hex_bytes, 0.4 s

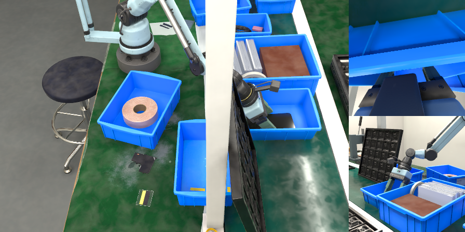R 233 906 819, 58 82 2, -3 0 100, 72. Camera 927, -4 73 69, 100 6 0

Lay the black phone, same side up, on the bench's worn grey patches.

6EE82764F80080080055D
